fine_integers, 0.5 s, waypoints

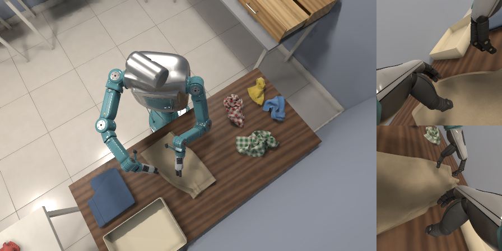R 590 -9 103, -1 -11 -99, 15 98 -11, 65, tips 15 7 124, 21 87 126, 4 87 125. L 563 184 111, 18 2 -98, -97 -15 -18, 64, tips 15 -7 125, 21 -87 125, 4 -86 125. Base. Camera 679 256 1487, -29 -3 -96, -11 99 0
58961,-888,10270,2430,31242,-1794,6455,1498,716,12429,2097,8682,12585,403,8660,12541,56344,18352,11144,-22804,19595,-1876,6439,1504,-722,12454,2090,-8681,12528,441,-8642,12519,0,0,0

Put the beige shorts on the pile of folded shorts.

58005,6700,8681,11342,29167,41,6502,1513,682,12429,2093,8703,12584,406,8726,12543,45023,22077,8801,-28088,13358,-242,6478,1518,-690,12455,2086,-8721,12524,444,-8660,12522,-17,19,0
